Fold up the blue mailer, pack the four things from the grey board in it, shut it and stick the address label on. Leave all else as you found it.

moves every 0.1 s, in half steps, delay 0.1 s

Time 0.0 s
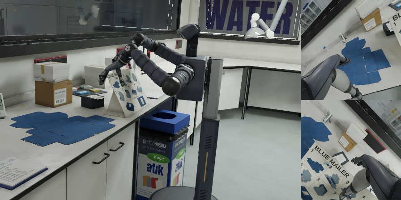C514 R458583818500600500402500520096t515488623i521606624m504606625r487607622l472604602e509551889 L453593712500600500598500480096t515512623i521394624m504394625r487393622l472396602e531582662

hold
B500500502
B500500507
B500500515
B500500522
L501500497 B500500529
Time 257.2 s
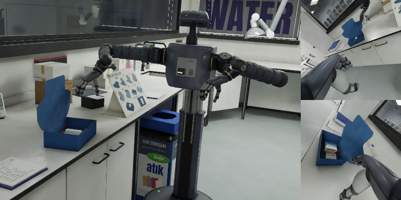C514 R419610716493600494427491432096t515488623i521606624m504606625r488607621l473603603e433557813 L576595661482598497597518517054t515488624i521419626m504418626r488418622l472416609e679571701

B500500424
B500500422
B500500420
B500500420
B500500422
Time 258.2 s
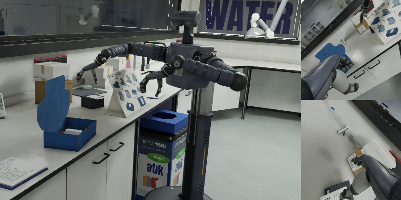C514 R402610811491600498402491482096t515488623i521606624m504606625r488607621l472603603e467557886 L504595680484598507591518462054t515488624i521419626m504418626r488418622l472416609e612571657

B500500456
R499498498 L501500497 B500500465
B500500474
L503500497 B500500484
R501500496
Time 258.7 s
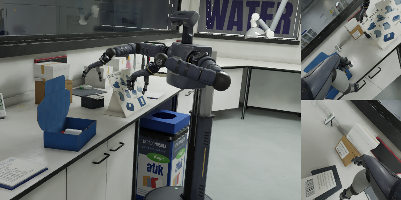C514 R407610835491600500400491496096t515488623i521606624m504606625r488607621l472603603e482557901 L489595691485598509584518449054t515488624i521419626m504418626r488418622l472416609e591571653

hold
hold
hold
hold
hold
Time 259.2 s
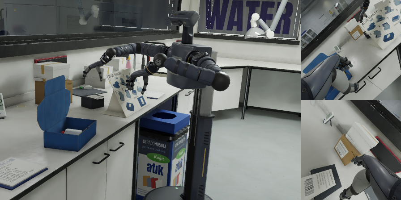C514 R407610835491600500400491496096t515488623i521606624m504606625r488607621l472603603e483557902 L489595691485598509584518449054t515488624i521419626m504418626r488418622l472416609e590571652

hold
R503502549500516500500
R506504599500530500500
R510506618500534500500
R510506618500536500500
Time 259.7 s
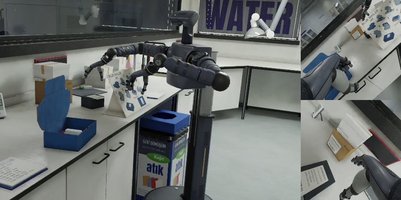C514 R408611849491600501401491511096t515488623i521606624m504606625r488607621l473603603e489559906 L489595691485598509584518449054t515488624i521419626m504418626r488418622l472416609e590571652

R508508617500536500500
R505508614500534500500
R497518610500528500500
R490530608500522500500
R483540606499518503500e525508507
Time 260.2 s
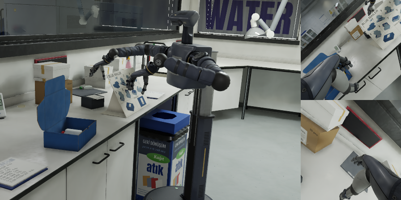C514 R409613877492600503408491538096t515488623i521606624m504606625r488607621l473603603e503561913 L489595691485598509584518449054t515488624i521419626m504418626r488418622l472416609e590571652

R479546605499514504500e516508505
R477546604499512504500e507502502
R477546604499512504500
R478546602497512505500
R478548602497512505500
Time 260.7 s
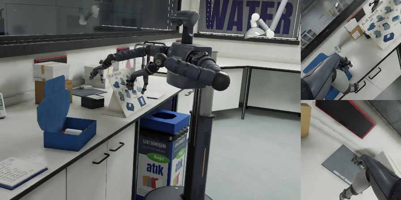C514 R403627909489599502415490552096t515488623i521606624m504606625r488607621l473603603e506562914 L489595691485598509584518449054t515488624i521419626m504418626r488418622l472416609e590571652

R476546602499512504500
R476542596499512504500
R485526559
R495508518
hold
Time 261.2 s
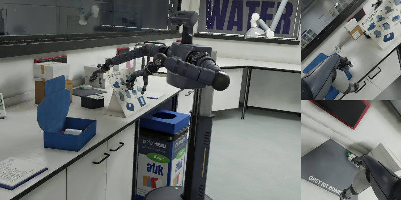C514 R398637931487599502420488559096t515488623i521606624m504606625r488607621l472603603e499562911 L489595691485598509584518449054t515488624i521419626m504418626r488418622l472416609e590571652

hold
hold
hold
hold
hold
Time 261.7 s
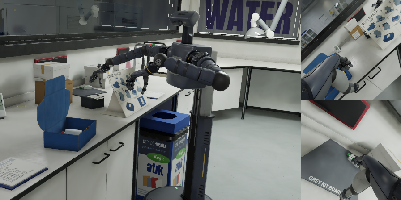C514 R398637931486599502420488559096t515488623i521606624m504606625r488607621l472603603e499562911 L489595691485598509584518449054t515488624i521419626m504418626r488418622l472416609e590571652

hold
hold
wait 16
Rt504502501i500499501
Rt530520502i501510496m500507499r500502499
Rt555550491i503522488m500518496r499512496l497504498
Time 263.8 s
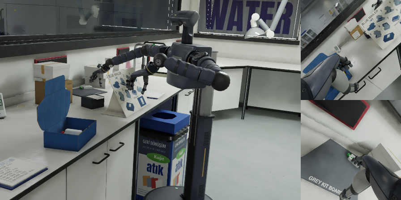C514 R398637931486599502420488559096t516488623i521606624m504606625r488607621l472603603e499562911 L489595691485598509584518449054t515488624i521419626m504418626r488418622l472416609e590571652

Rt554577471i504530480m500532488r497520491l494509494
Rt520587455i504526480m501537480r496525486l491515488
Rt487568460m501521487r496525482l491515486
Rt476538478m500510491r498516487
Rt488512493i501503496m500505494r499507492l497505494
